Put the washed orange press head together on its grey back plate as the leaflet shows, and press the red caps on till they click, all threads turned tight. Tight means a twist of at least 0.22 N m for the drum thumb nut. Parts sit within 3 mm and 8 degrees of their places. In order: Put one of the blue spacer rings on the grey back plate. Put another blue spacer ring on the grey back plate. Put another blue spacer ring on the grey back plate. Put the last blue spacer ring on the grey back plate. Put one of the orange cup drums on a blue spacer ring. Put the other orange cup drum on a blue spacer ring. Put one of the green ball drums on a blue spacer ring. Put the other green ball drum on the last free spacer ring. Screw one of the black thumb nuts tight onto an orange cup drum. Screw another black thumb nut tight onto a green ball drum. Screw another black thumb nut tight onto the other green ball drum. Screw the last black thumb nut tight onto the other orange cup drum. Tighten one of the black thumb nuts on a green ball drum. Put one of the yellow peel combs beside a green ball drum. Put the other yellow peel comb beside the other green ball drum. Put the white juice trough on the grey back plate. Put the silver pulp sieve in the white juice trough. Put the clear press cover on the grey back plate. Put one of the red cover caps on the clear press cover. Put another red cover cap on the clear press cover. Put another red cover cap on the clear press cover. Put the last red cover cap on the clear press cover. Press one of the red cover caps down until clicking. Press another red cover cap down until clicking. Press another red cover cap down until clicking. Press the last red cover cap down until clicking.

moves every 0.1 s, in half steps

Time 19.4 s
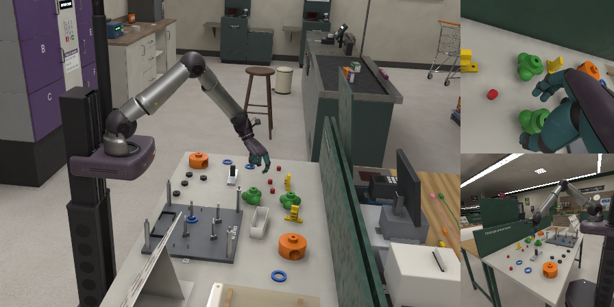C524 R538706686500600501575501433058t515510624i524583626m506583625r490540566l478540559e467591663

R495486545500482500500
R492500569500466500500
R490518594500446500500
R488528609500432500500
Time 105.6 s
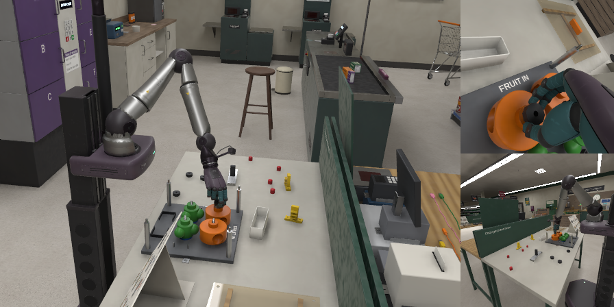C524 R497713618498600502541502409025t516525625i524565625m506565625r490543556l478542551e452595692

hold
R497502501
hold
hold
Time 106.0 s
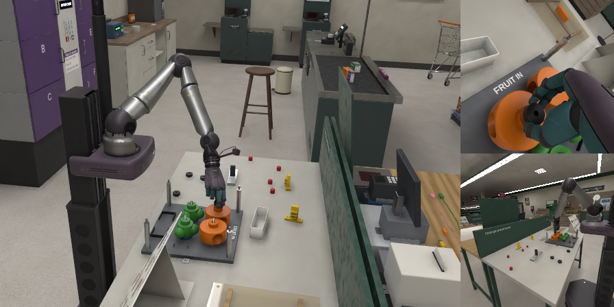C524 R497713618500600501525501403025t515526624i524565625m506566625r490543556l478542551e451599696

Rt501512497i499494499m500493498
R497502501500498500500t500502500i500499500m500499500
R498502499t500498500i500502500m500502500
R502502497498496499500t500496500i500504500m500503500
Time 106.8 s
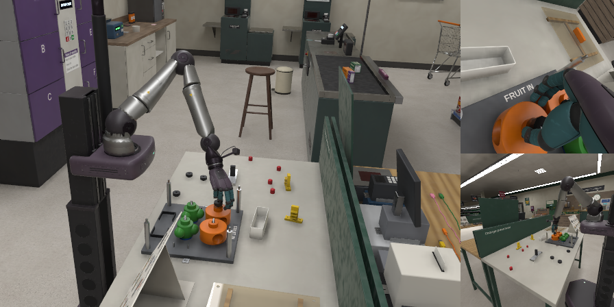C524 R504713617499600500549500413040t515518625i524573625m507574625r490542560l478540553e455595688

R533498463501430498500t500502500r500498506l501499506
R514496460501430498500
R490496465501430498500t498503499r500501503l501499504
R472496477501430498500t495503499r500500502l500500502
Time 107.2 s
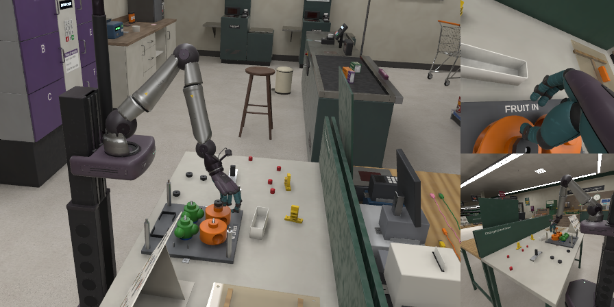C524 R507713611499600500579500439035t519524624i524573625m507574625r490541565l479539559e461583661

R460498498501428498500t494500500l500500501
R455500518501428498500t494496501
R460502537503428499500t496493501
R467502550502428501500t499491501
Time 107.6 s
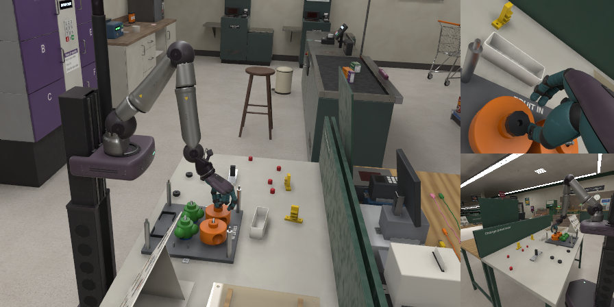C524 R500712614500600500597500477034t510524624i524573625m507574625r490540566l479539559e459577641

R480502555502430501500t502491501
R494500559500430500500t505494501
R512500555501430498500t507498501
R524500551501430498500t507501500
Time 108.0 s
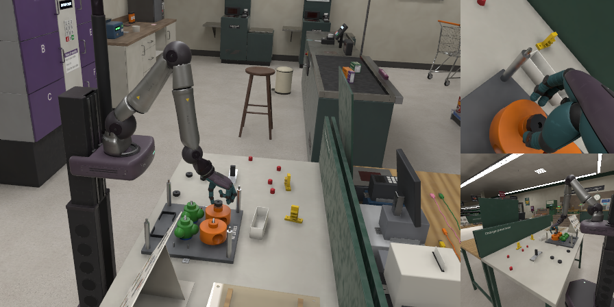C524 R500713623500600499598500518046t512513625i524573625m507574625r490540566l479539559e457576632

R535500536502430501500t507505500
R540500518502432501500t504508499e509516457
R533498494500432500500t501507499
R521500475500432500500t499505500
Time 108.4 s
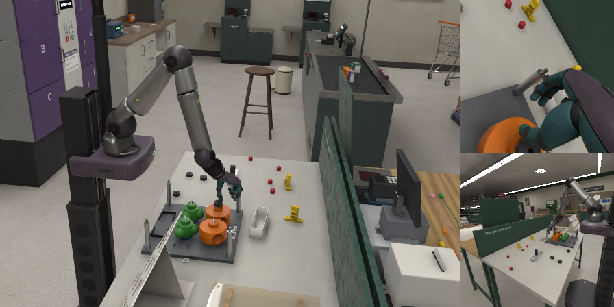C524 R507713627500600500583500556037t520521624i524573625m507574625r490540566l479539559e458578625

R498500464500430500500t496503500
R477502459500430500500t496500500
R458502464499430502500t495496501
R447502472499430502500t497492501
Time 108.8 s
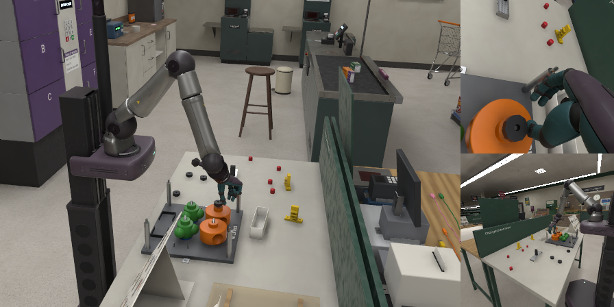C524 R504712622501600499553500585030t512529623i524573625m507574625r490540566l479539559e461582621

R440502489501430503500t500489502
R438502504502432501500t504489502
R442502520502432501500t508493501
R451502534501432503500t508498500
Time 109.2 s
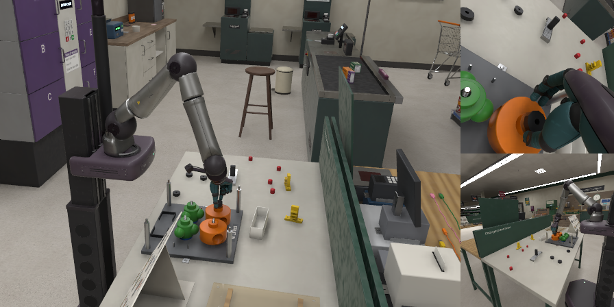C524 R494713622501600500515500599045t512513625i524573625m507574625r490540566l479539559e462583620

R464502542499430502500t507502500
R480500546499430502500t505506500
R500500539500430500500t502507500
R519500527500430500500t499508500e527522529
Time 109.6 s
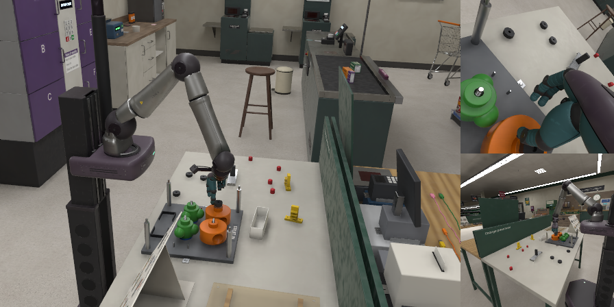C524 R491713629500600500479500598043t521515625i524573625m507574625r490540566l479539559e465585626

R529500505500430500500t496507499e530528520
R533500482500430500500t493503499e532534516
R526502462500430500500t492497500e532536528
R515502449500430500500t493493501e532536541
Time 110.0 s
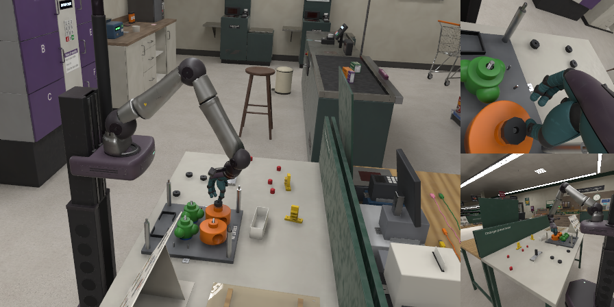C524 R496713628500600500437500578029t514529623i524573625m507574625r490540566l479539559e470589630

R499502442500430500500t497489502e528532555
R484500443500430500500t500489502e522526563
R468500447500430500500t504491501e513520570
R458500457498430499500t507496501e505512576
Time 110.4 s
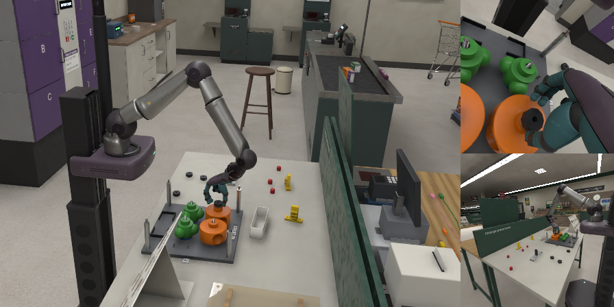C524 R493713619500600501411500546044t509514624i524573625m507574625r490540566l479539559e474594640

R448500470500432500500t508500500e497508586
R447500484500432500500t507505500e490504594
R454500504499430502500t504509500e484506604
R467498521497430501500t501511499e477508613
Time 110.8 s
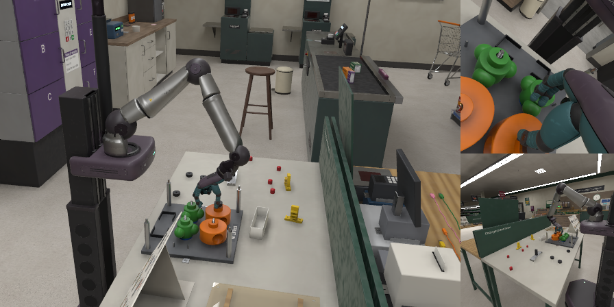C524 R485713616500600500400500507044t522515625i524573625m507574625r490540566l479539559e473595654

R492500530498430499500t498510499e474516614
R514500531500430500500t494506499e472526613
R535502523500428500500t492501500e475536603
R548502509500428500500t492495501e479542594
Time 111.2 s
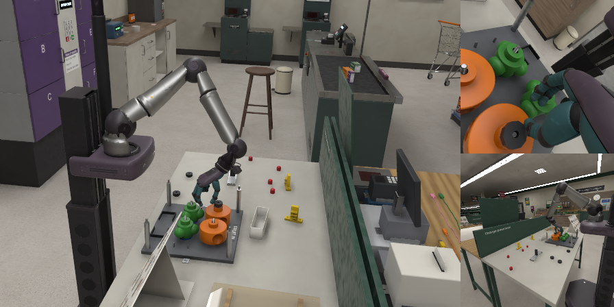C524 R487713620499600500406499466028t516530623i524573625m507574625r490540566l479539559e468598672

R553502491499428497500t494491502e481544581
R551502479499434497500t498489502e485544567
R537500480499452497500t502490501e490534545
Rt505493501
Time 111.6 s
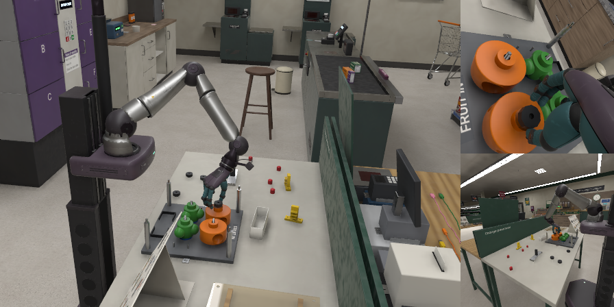C524 R495713618500600500423500436040t510518624i524573625m507574625r490540566l479539559e466605684

Rt507497501
Rt504500500
R497500501500500500500t502503500
hold
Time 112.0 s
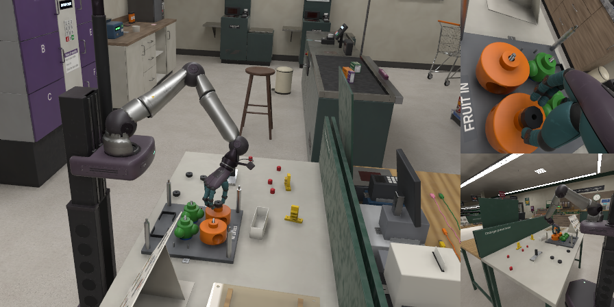C524 R495713618500600500424500435041t515518625i524573625m507574625r490540566l479539559e465605685

R501500491t500503500
R504498477e510520503
R502498464t500503499e512530507
R496498459e512536511
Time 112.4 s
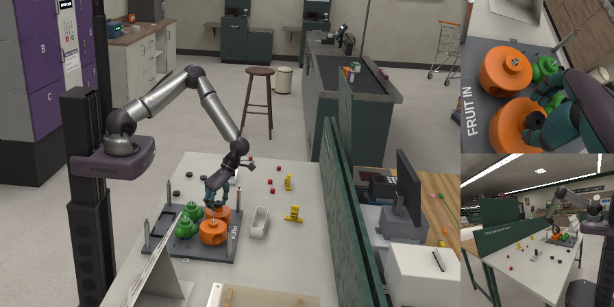C524 R496713615500600500424500434043t513515625i524573625m507574625r490540566l479539559e467608686

R482498460t502506499e506532513
R468498463t502508499e502530517
R455500474t500510499e493528528
R448500493t498510499e483528538
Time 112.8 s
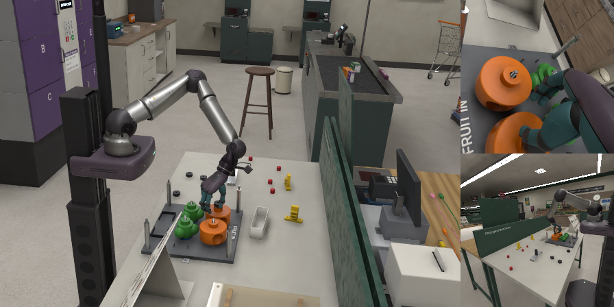C524 R493713609500600500424500435040t519518624i524573625m507574625r490540566l479539559e467613688

R453500514t496508499e473518542
R464500535t495503500e469512542
R482500543t494500500
R503500543t497497501
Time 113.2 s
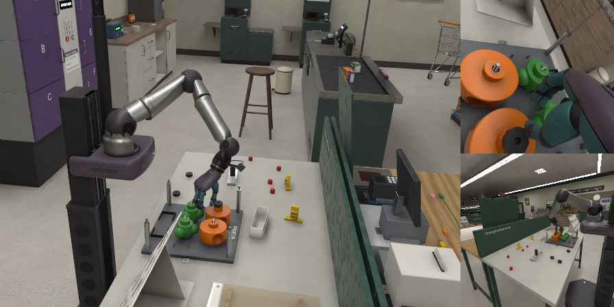C524 R486713614500600500424500435031t514527623i524573625m507574625r490540566l479539559e463615695

R519502536t498494501
R531500527t501494501
R541500517t502492501
R552500507t503491501
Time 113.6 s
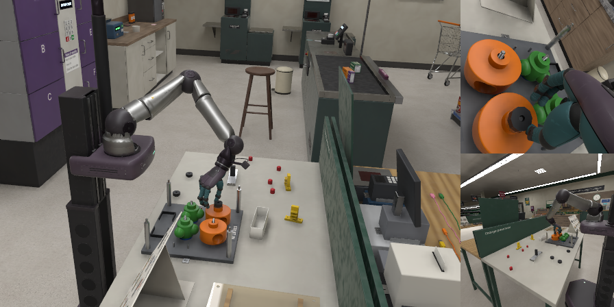C524 R492713619500600500424500434036t511523624i524573625m507574625r490540566l479539559e461616697

R547500499t504493501
R530500496t505495501
R511498497t501500500
Rt500502500
